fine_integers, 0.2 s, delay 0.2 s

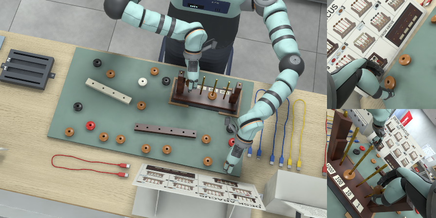R 493 5 967, 0 0 -100, 99 11 0, 29, tips 13 18 104, 18 57 105, 3 61 105. L 754 191 897, 0 0 -100, -98 21 0, 49, tips 13 -8 105, 18 -70 106, 3 -70 105. Base. Camera 1327 0 2583, -40 -5 -92, -18 98 3
49335,481,96694,20889,23444,40,2872,1274,1762,10432,1819,5660,10517,313,6129,10531,75420,19054,89698,19757,-24389,-6,4897,1294,-837,10469,1771,-6983,10559,310,-7005,10501,0,0,0

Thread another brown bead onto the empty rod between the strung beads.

49358,429,101327,20894,23445,46,4836,1274,963,10432,1820,6962,10523,313,6929,10531,75421,19046,89703,19755,-24388,-4,4921,1308,-748,10468,1767,-6999,10560,316,-6989,10569,1,-1,1
